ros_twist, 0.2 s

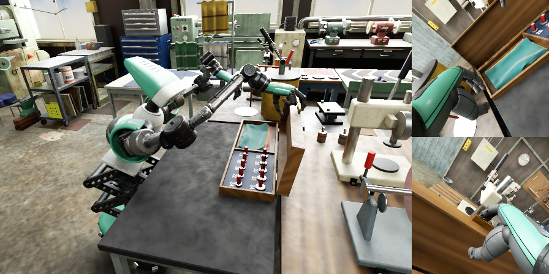R 786 -155 215, 39 -4 -92, 91 -10 39, 63, tips 15 8 124, 24 87 125, 7 86 126, -10 41 66, -22 39 59. L 533 121 162, 13 -2 -99, -97 22 -13, 28, tips 15 -25 124, 24 -68 126, 6 -68 125, -10 -40 66, -21 -39 59. Base. Camera 624 -1121 606, -16 87 -47, 99 16 -3

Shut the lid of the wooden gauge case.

right_twist: {linear: {x: -0.022, y: 0.004, z: 0.011}, angular: {x: 0.00, y: 0.08, z: 0.04}}
right_gripper: {position: 0.061}
right_thumb: {thumb_x: 0.000, thumb_y: 0.000, thumb_z: 0.000}
right_index: {index_x: -0.002, index_y: -0.006, index_z: 0.000}
right_middle: {middle_x: -0.005, middle_y: 0.003, middle_z: -0.005}
right_ring: {ring_x: 0.000, ring_y: 0.000, ring_z: 0.000}
right_little: {little_x: 0.000, little_y: 0.000, little_z: 0.000}
left_twist: {linear: {x: 0.000, y: 0.000, z: 0.000}, angular: {x: 0.00, y: 0.00, z: 0.00}}
left_gripper: {position: 0.029}
left_thumb: {thumb_x: 0.000, thumb_y: 0.000, thumb_z: 0.000}
left_index: {index_x: 0.000, index_y: 0.000, index_z: 0.000}
left_middle: {middle_x: 0.000, middle_y: 0.000, middle_z: 0.000}
left_ring: {ring_x: 0.000, ring_y: 0.000, ring_z: 0.000}
left_little: {little_x: 0.000, little_y: 0.000, little_z: 0.000}
cmd_vel: {linear: {x: 0.000, y: 0.000}, angular: {z: 0.00}}
